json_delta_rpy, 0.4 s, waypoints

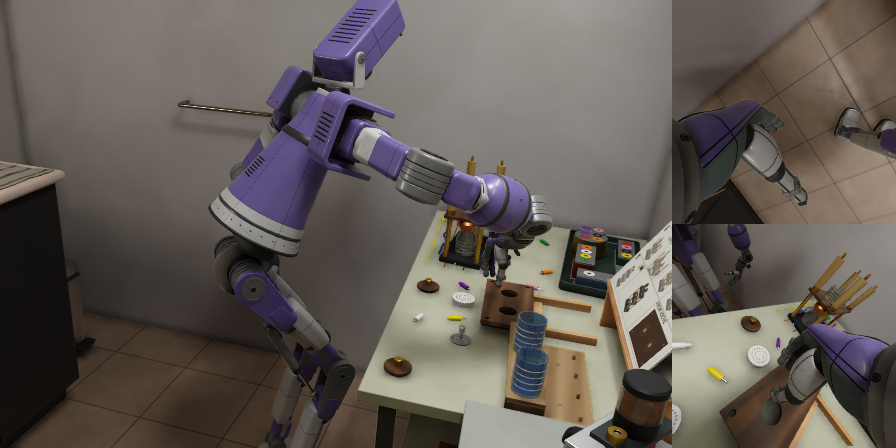R 347 -418 870, 0 0 -100, 23 97 0, 37, tips 15 21 125, 24 73 126, 7 72 125, -10 40 66. L 17 365 485, -53 -61 -59, -30 -52 80, 96, tips 15 12 123, 21 -106 124, 4 -106 125, -13 -107 122. Base. Camera -553 -1482 1512, 38 85 -37, 92 -39 5

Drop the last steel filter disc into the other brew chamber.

{"right": {"position": {"x": -126.3, "y": -73.1, "z": -37.1}, "rotation": {"roll": 0.1, "pitch": 0.2, "yaw": 9.6}, "thumb": {"thumb_x": 0.5, "thumb_y": 0.1, "thumb_z": 0.0}, "index": {"index_x": 0.0, "index_y": 0.1, "index_z": 0.0}, "middle": {"middle_x": 0.0, "middle_y": 0.1, "middle_z": 0.0}, "ring": {"ring_x": -0.5, "ring_y": 0.7, "ring_z": -0.1}}, "left": {"position": {"x": -0.1, "y": 0.2, "z": 0.2}}}
